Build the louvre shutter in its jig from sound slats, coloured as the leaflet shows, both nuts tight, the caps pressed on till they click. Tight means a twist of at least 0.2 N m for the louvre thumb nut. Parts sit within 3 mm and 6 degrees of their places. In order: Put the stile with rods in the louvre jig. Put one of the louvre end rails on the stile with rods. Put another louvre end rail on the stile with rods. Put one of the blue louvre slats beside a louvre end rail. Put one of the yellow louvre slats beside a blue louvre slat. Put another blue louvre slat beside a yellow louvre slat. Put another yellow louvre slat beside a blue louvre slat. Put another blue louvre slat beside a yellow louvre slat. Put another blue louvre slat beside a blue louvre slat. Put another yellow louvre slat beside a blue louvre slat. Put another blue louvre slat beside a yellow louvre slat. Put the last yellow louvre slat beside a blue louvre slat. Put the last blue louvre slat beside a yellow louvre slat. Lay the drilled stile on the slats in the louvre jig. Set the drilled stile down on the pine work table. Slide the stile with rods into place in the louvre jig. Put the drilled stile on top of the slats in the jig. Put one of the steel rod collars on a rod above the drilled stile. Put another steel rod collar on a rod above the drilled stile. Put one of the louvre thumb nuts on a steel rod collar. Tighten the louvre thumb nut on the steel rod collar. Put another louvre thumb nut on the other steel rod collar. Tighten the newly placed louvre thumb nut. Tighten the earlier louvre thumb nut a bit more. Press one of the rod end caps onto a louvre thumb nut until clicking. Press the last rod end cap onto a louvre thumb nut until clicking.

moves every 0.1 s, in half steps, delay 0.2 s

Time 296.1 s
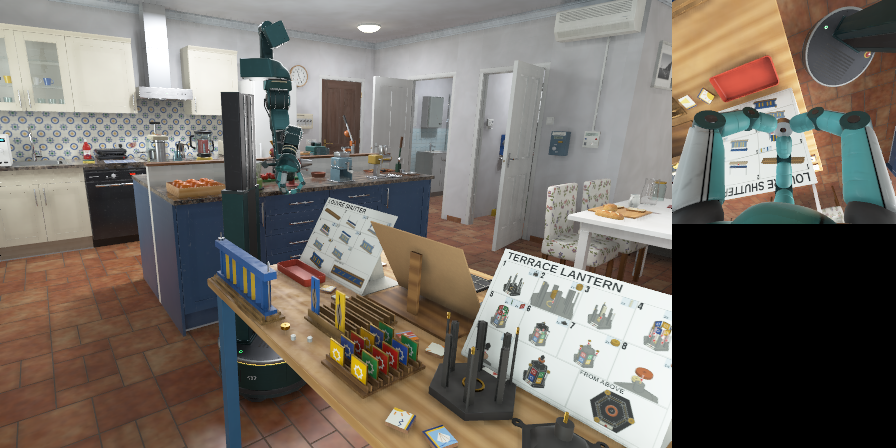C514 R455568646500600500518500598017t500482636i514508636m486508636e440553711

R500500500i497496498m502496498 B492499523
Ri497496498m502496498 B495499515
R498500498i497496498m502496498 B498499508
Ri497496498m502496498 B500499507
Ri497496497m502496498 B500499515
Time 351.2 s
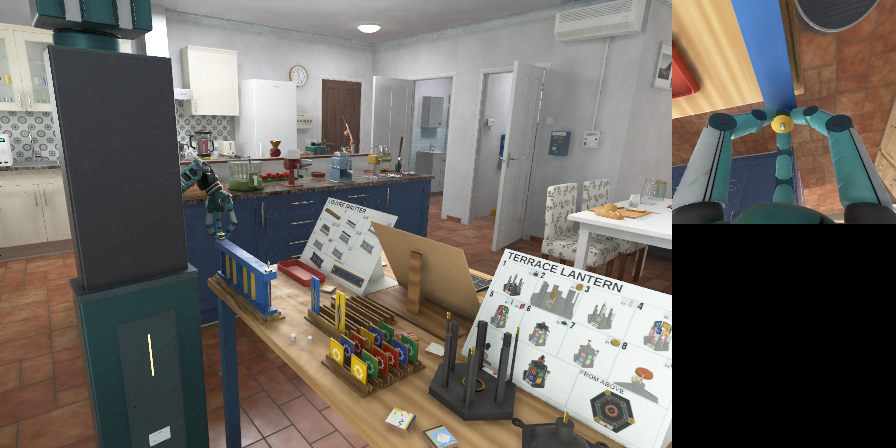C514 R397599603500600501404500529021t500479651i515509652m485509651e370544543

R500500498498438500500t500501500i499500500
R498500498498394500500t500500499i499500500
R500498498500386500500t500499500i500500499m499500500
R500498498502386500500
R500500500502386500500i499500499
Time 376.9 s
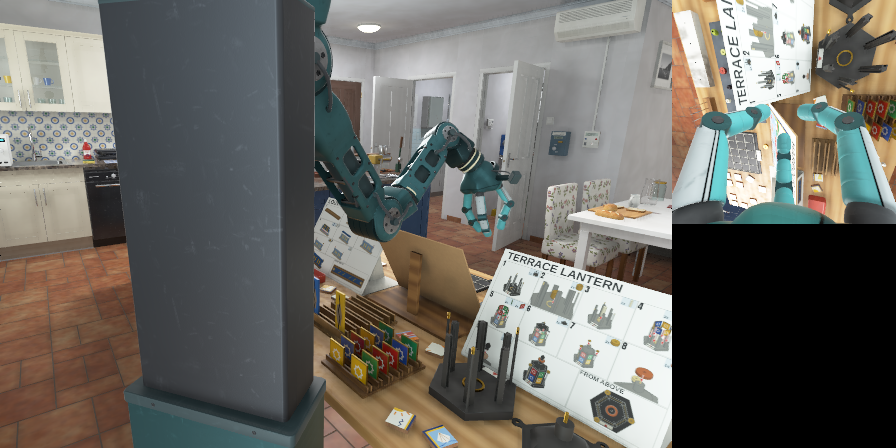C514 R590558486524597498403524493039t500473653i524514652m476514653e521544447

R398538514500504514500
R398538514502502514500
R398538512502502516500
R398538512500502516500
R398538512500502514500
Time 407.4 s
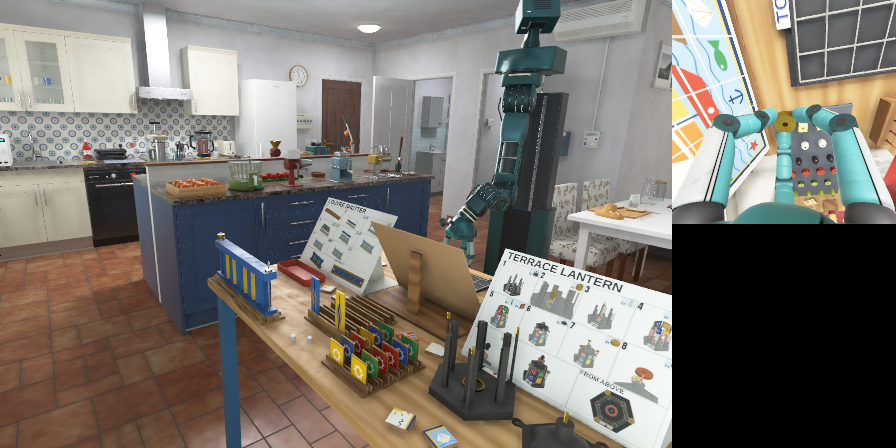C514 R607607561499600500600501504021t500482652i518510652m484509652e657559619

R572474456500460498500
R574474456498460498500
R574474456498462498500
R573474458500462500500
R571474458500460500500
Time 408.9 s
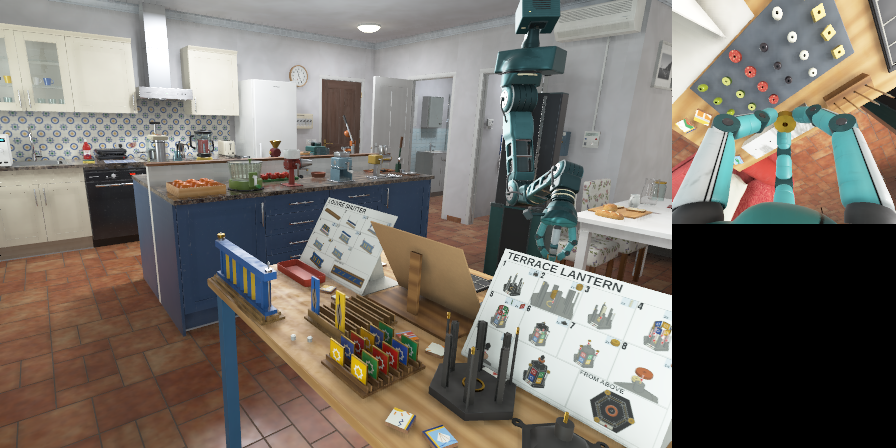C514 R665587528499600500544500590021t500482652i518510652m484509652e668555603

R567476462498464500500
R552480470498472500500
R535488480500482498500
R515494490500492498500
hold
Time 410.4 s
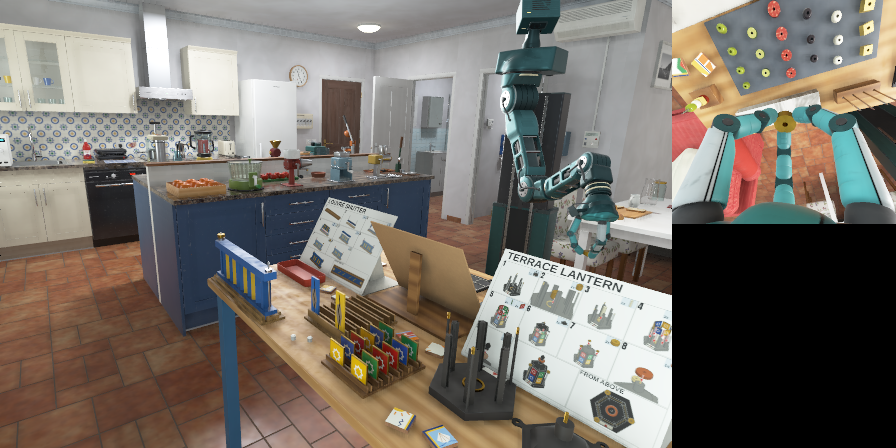C514 R677581520500600500519500598021t500482652i518510652m484509652e673550598

R500498502 B468502439
B465502431
B462503426
B460503422
B458503419
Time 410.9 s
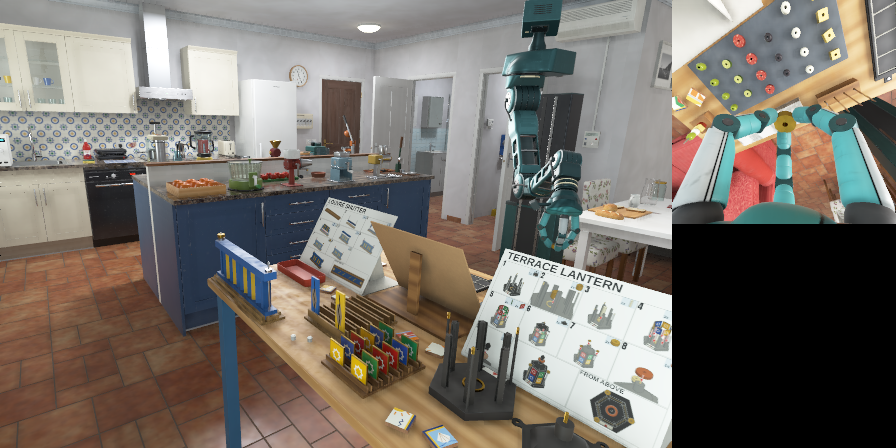C514 R660580536500600500541500591021t500482652i518510652m484509652e674550611

B457503419
R500500500 B457503418
B458503418
B460503421
B461503425
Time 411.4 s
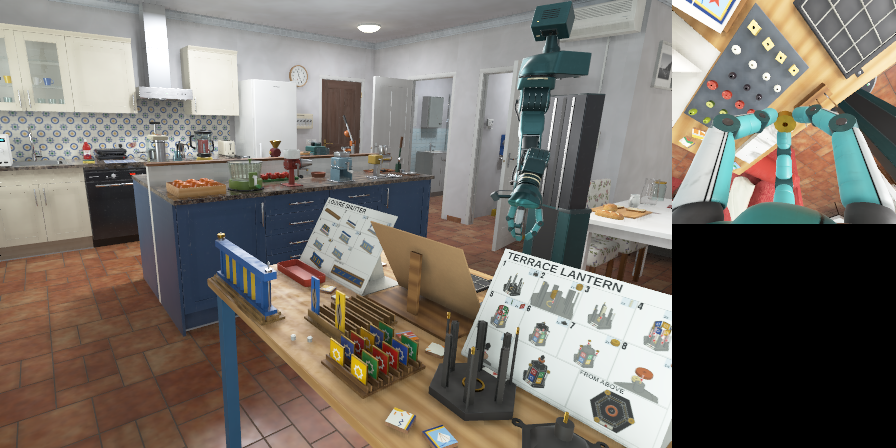C514 R645580561500600500566500575021t500482652i518510652m484509652e680550629

B464503431
R500500498 B468502438
B472502446
B476502455
B481501464
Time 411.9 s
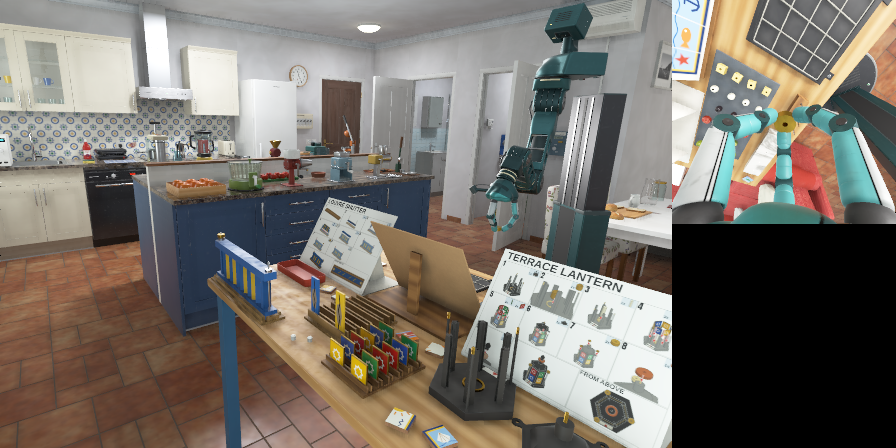C514 R638580583500600500582500557021t500482652i518510652m484509652e689550641

R498500498t500508497i490495496m511494494 B486501474
R500500498 B491501484
B497501492
B502501495
B506501489
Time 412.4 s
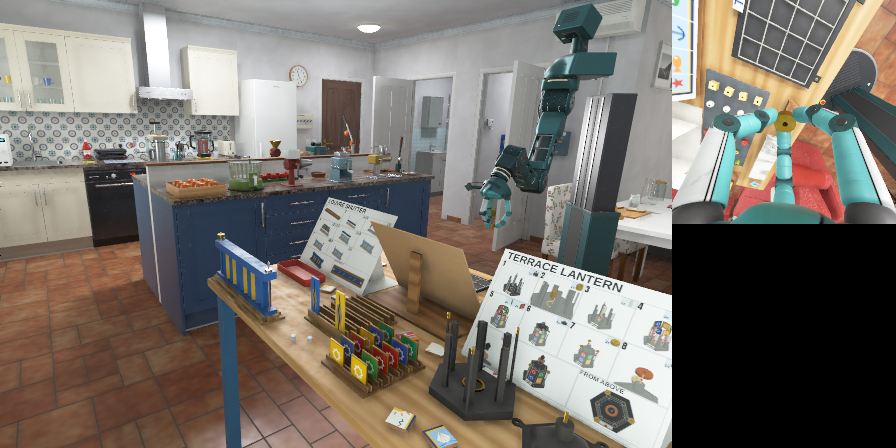C514 R638580591500600500587500549021t500482652i518510652m484509652e693550644

B510501479
B514500470
B518500462
B522500456
B525499450
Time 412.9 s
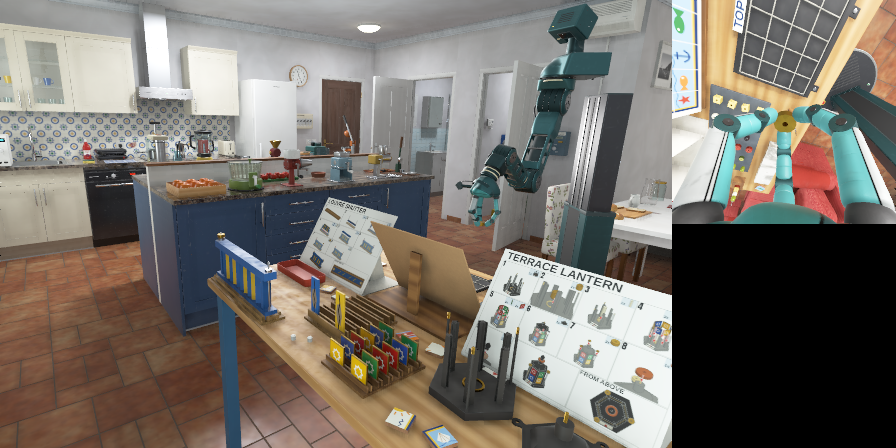C514 R626580599500600500590500543021t500482652i518510652m484509652e685550648

R496500502 B528499441
B531498435
B534498430
R500500504 B537498425
R500500504 B539497421
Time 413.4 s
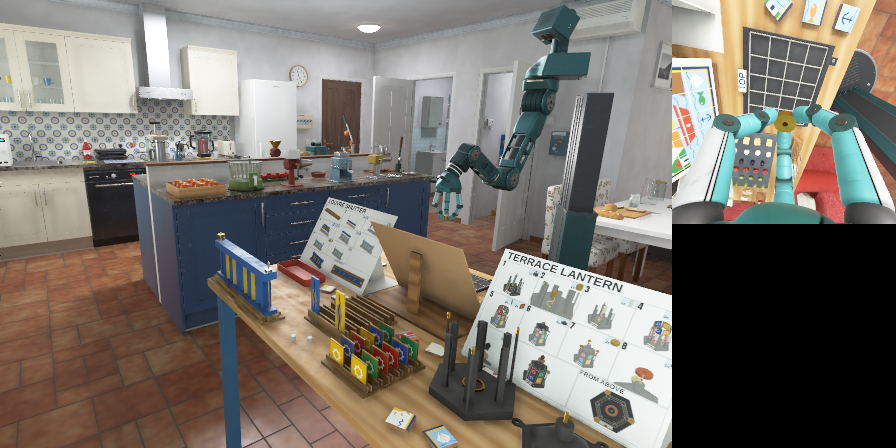C514 R599580626500600500597500524021t500482652i518510652m484509652e667550663

B541497416
B542496414
B544496412
B545496411
Rm511495495 B546496412
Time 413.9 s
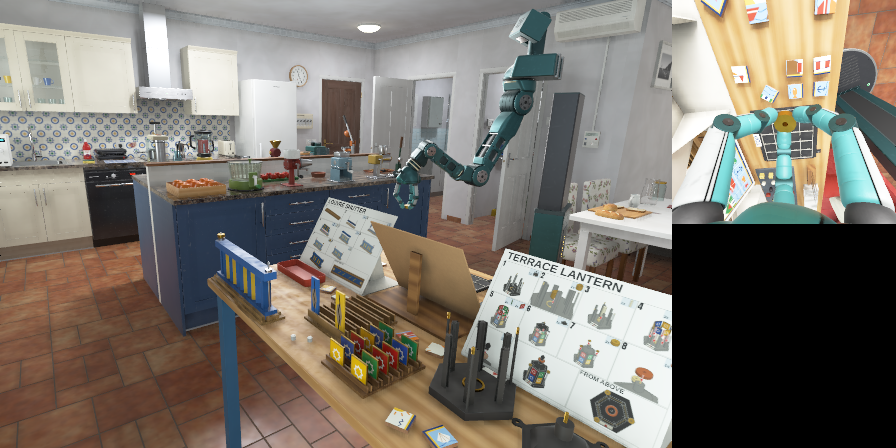C514 R570581675500600500600500495021t500482652i518510652m484509652e646550690

B545495411
B545495411
B545495414
B544496418
B542496421
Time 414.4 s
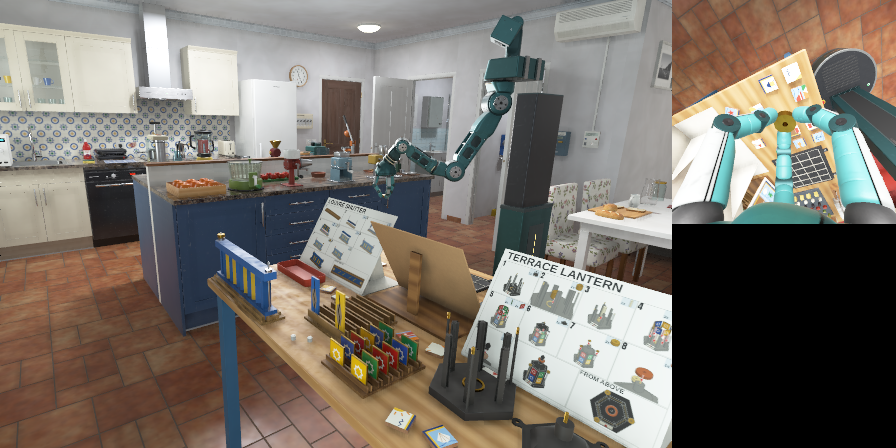C514 R557581735500600500593500463021t500482652i518510652m484509652e633550725

B541496424
B539496427
B536497432
B534497438
B531497443
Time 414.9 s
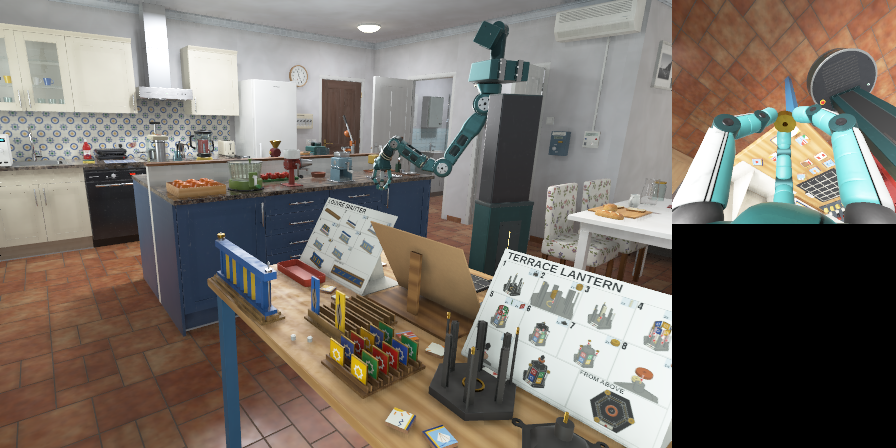C514 R561581789500600500579500439021t500482652i518510652m484509652e632550757

B528497448
B524498455
R500498496 B521498463
B517498468
B514498475
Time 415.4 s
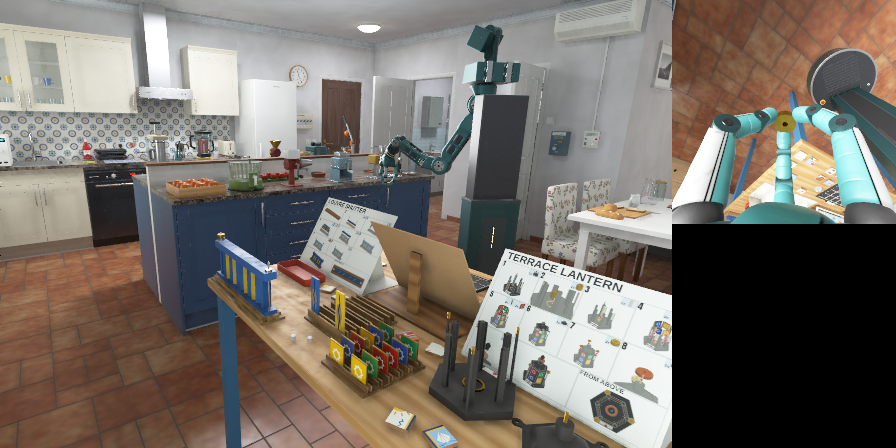C514 R572581823500600500566500425021t500482652i518510652m484509652e636550779

B510499482
R498500496 B506499489
B502499495
B502499501
B506499507
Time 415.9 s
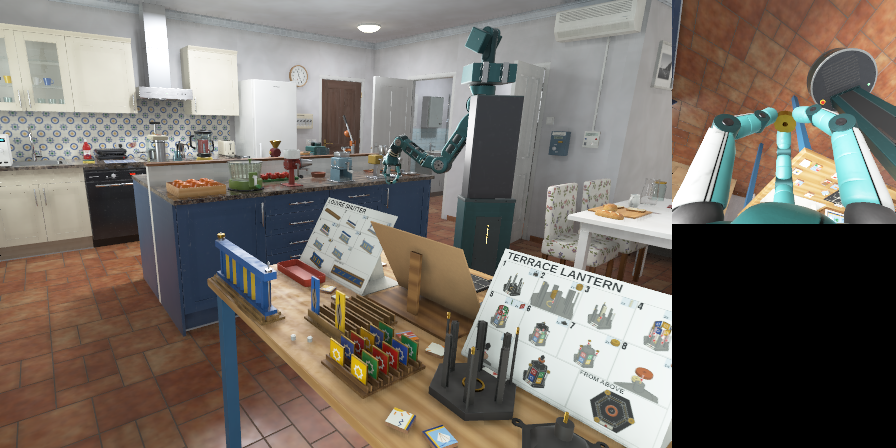C514 R577581833500600500562500422021t500482652i518510652m484509652e638550786

B511499514
B516499523
Ri490494495m511495495 B520499531
R498500504 B524500539
R498500500 B528500547
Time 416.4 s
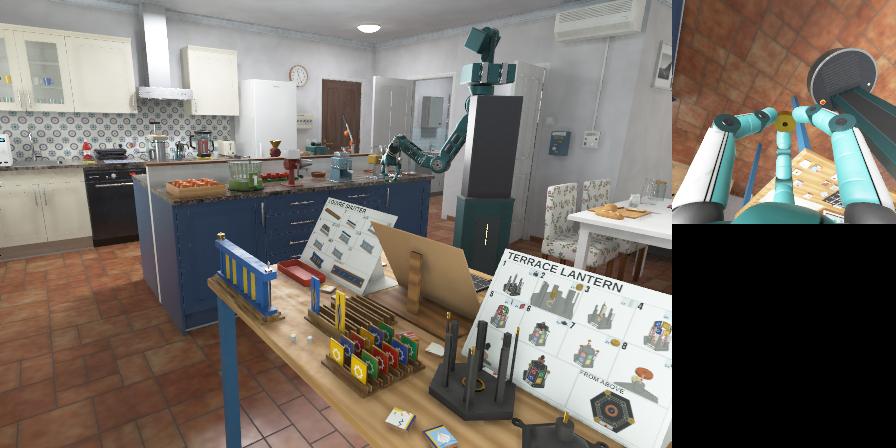C514 R573580835500600500565500424021t500482652i518510652m484509652e636550791

B532501554
R500500500500498500500 B535502560
R498500502 B539502565
B543503568
B546504573
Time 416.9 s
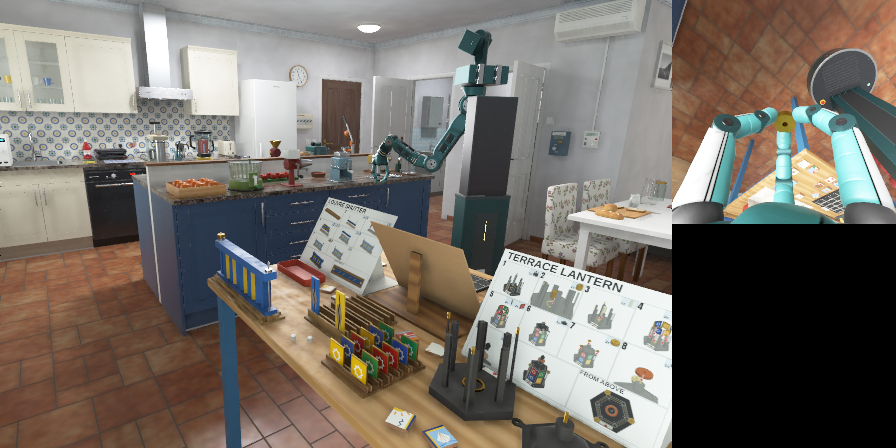C514 R558580834500600500577500436021t500482652i518510652m484509652e627550801

B549504576
B552505577
R498500498 B555506581
Rm511495495 B557506583
B559506582
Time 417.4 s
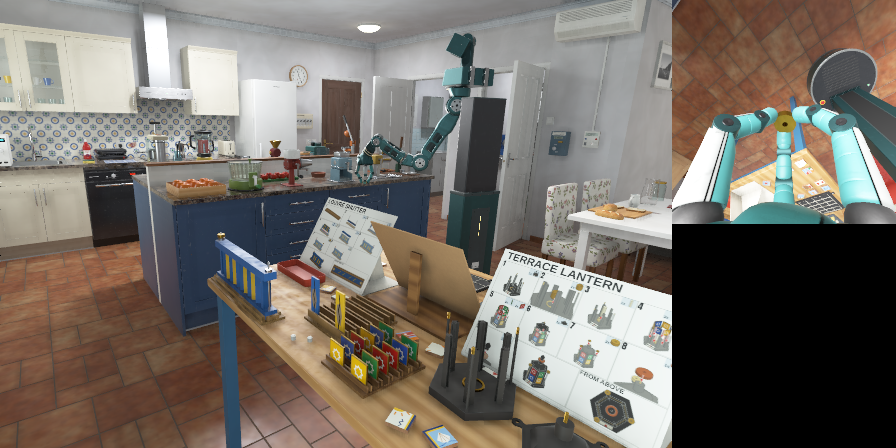C514 R534580827500600500591500458021t500482652i518510652m484509652e610550813

B561507583
B563507585
B564507585
B565507585
B566507585
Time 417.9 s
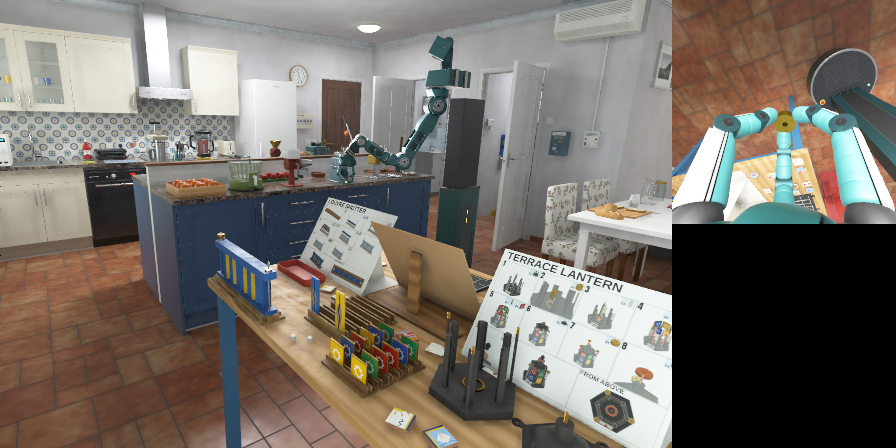C514 R509580812500600500599500488021t500482652i518510652m484509652e585550821

B566507585
B566507585
B565507585
Rm511495495 B565507584
B564506583
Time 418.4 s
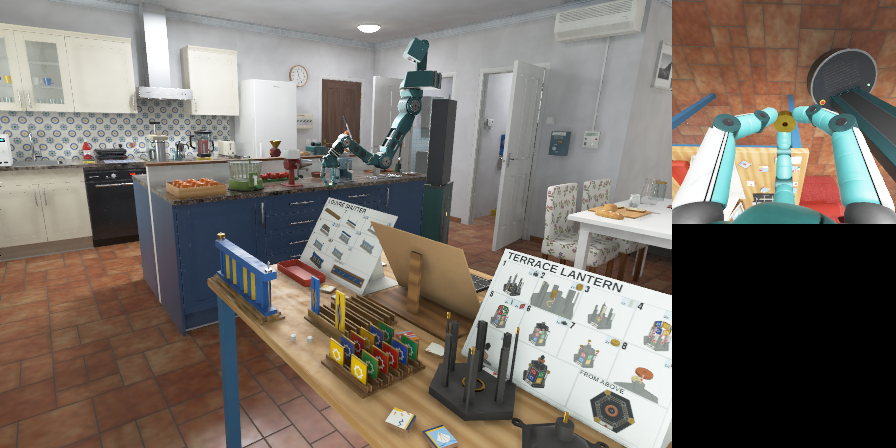C514 R488580789500600500598500521021t500482652i518510652m484509652e557550823

B563506580
Rm511495495 B561506579
Rm511495495 B560506578
Rm511495495 B558505574
Rm511495495 B556505570
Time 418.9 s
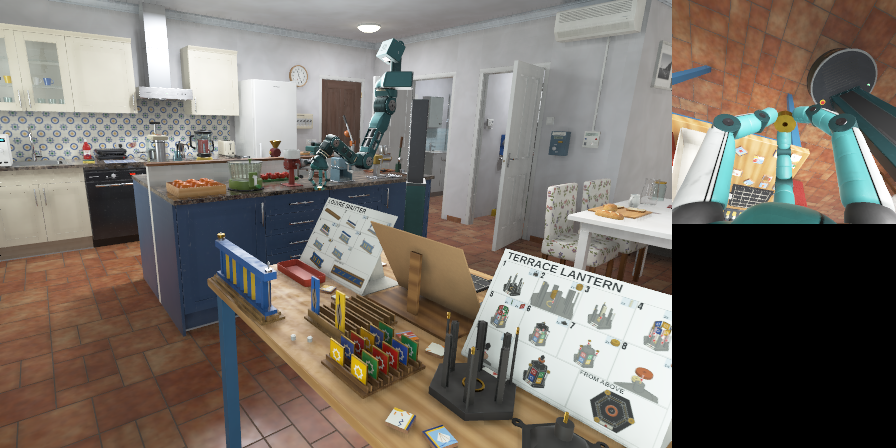C514 R476580762500600500586500550021t500482652i518510652m484509652e532550815

R500500500m511495495 B553504567
Rm511495495 B551504563
Rm511495495 B548503559
Rm511495495 B546503555
Rm511495495 B542502551
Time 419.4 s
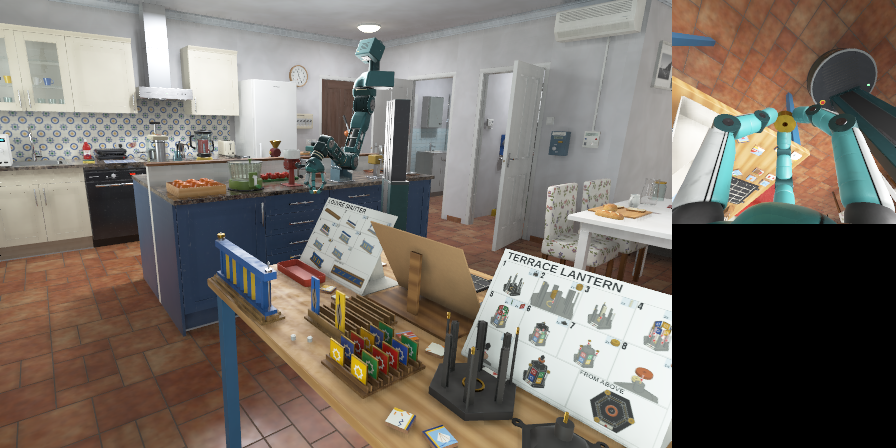C514 R473580737500600500570500571021t500482652i518510652m484509652e513550803

Rm511495495 B539502546
Rm511495495 B535502542
Rm511495495 B532501538
Rm511495495 B527501531
Rm511495495 B524501526
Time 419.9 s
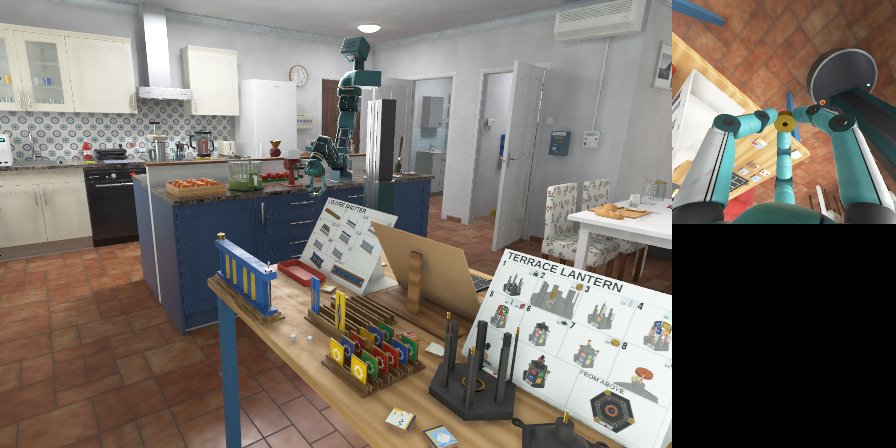C514 R475581718500600500555500583021t500482652i518510652m484509652e501550791

R500498502m511495495 B520500522
Rm511495495 B516500517
Rm511495495 B511500513
Rm511495495 B507500509
R502500502m511495495 B503500505
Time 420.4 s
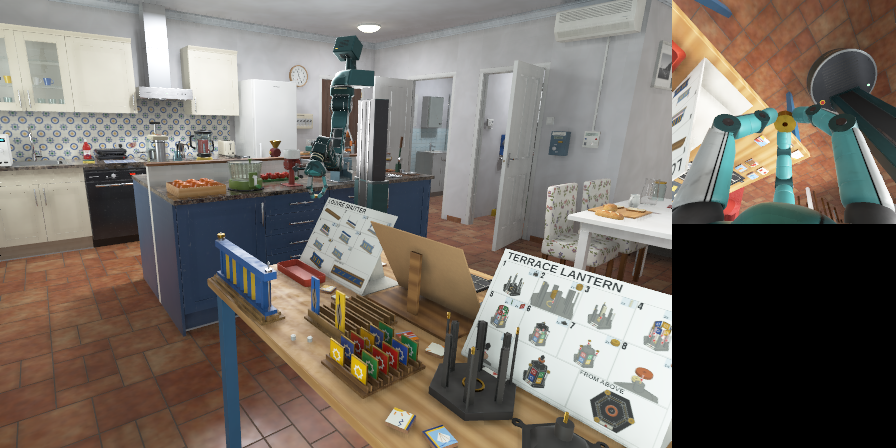C514 R476581710500600500548500588021t500482652i518510652m484509652e496550785

Rm511495495 B503500503
Rm511495495 B506500503
R500498500500502500500m511495495 B511500503
R496500498m511495495 B516500503
R494502497500500500500m511495495 B521500502
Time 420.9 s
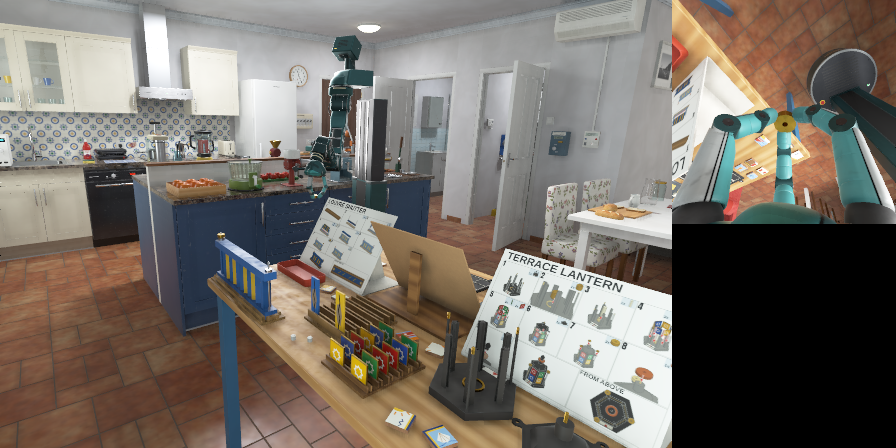C514 R475580709500600500547500588021t500482652i518510652m484509652e494550783

Rm511495495 B526500501
R498500500m511495495 B531500501
Rm511495495 B536500501
Rm511495495 B541500502
Rm511495495 B545500503
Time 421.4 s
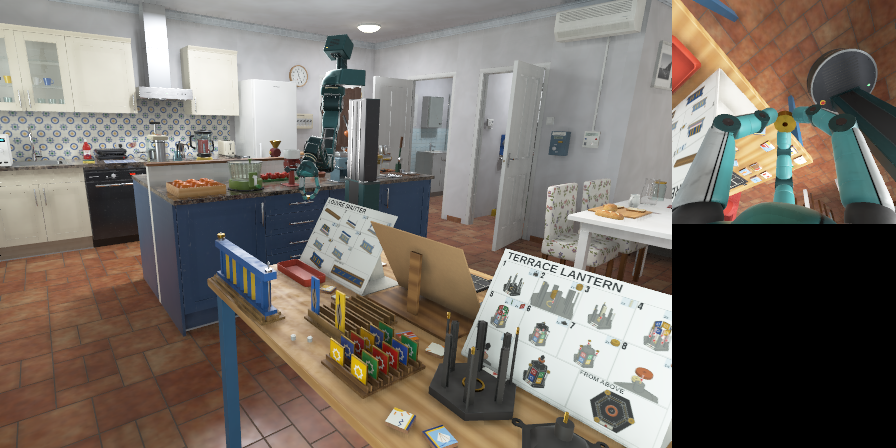C514 R465580701500600500546500589021t500482652i518510652m484509652e482550776

Rm511495495 B548500504
Rm511495495 B552499504
Rm511495495 B556499505
Rm511495495 B560500508
Rm511495495 B563500510
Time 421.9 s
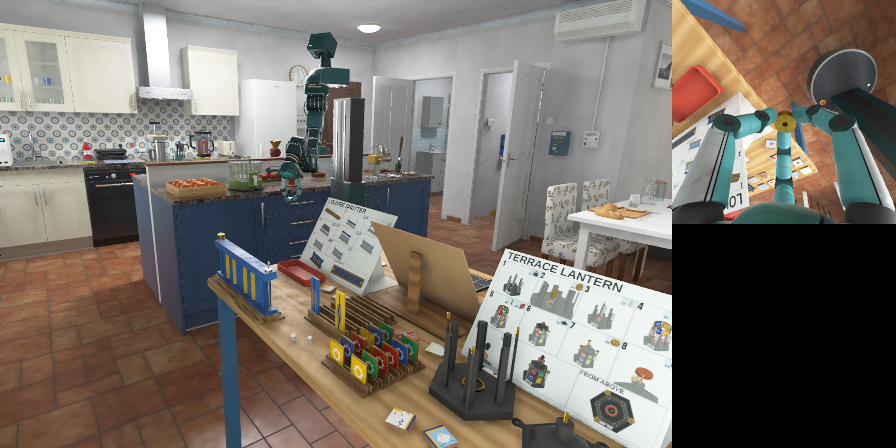C514 R444580688500600500544500590021t500482652i518510652m484509652e460550764

Rm511495495 B566500509
Rm511495495 B568500510
Rm511495495 B571500512
Rm511495495 B572500511
Rm511495495 B574500512
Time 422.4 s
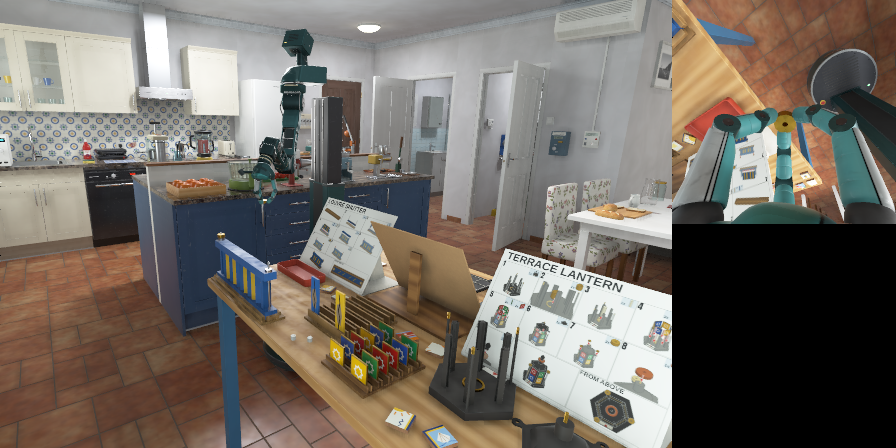C514 R418580670500600500541500591021t500482652i518510652m484509652e431550745

Rm511495495 B575500513
Rm511495495 B576501513
Rm511495495 B577501513
Rm511495495 B577501512
Rm511495495 B578500511
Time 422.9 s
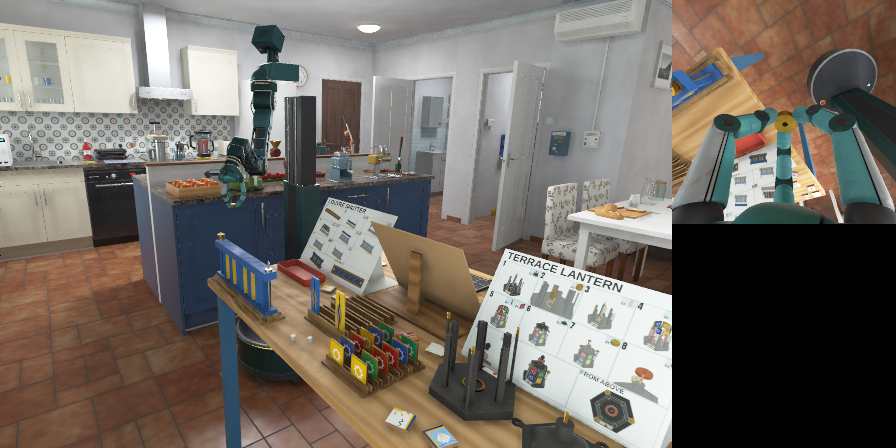C514 R389580648500600500537500593021t500482652i518510652m484509652e400550724

Rm511495495 B578501511
Rm511495495 B577501512
Rm511495495 B576501512
Rm511495495 B574500510
Ri491494496m511495495 B573500511
